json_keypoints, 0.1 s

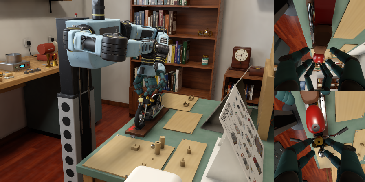R 337 -80 980, -2 -13 -99, 99 -17 0, 31, tips 19 -24 130, 19 23 131, -19 20 130, -19 -19 130. L 336 46 973, 3 -62 -79, 100 5 1, 51, tips 19 34 131, 19 -33 131, -19 -28 130, -19 28 130. Base. Camera 803 -1242 1370, -38 88 -29, 91 40 2
{"right": {"points": [339.4, -64.3, 1098.6, 311.5, -75.9, 979.7, 361.6, -84.6, 979.6], "thumb": [18.9, -24.2, 130.2], "index": [18.6, 22.9, 130.6], "middle": [-18.6, 20.0, 130.2], "ring": [-18.6, -19.4, 129.9]}, "left": {"points": [332.2, 119.5, 1067.4, 371.6, 47.3, 973.1, 300.9, 43.9, 972.7], "thumb": [18.8, 34.4, 131.2], "index": [18.6, -32.6, 130.6], "middle": [-18.6, -28.1, 130.5], "ring": [-18.6, 28.2, 130.4]}, "base": [0.0, 0.0, 0.000]}

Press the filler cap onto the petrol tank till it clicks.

{"right": {"points": [339.5, -65.2, 1110.4, 312.4, -76.9, 991.5, 361.2, -85.1, 991.5], "thumb": [18.9, -22.7, 130.7], "index": [18.6, 23.7, 130.6], "middle": [-18.6, 23.1, 131.0], "ring": [-18.6, -22.3, 130.9]}, "left": {"points": [333.3, 124.8, 1088.9, 370.7, 55.6, 992.3, 303.9, 52.4, 991.9], "thumb": [18.6, 31.9, 131.0], "index": [18.6, -31.9, 131.0], "middle": [-18.6, -29.8, 130.6], "ring": [-18.6, 29.9, 130.6]}, "base": [-0.2, 0.0, 0.000]}
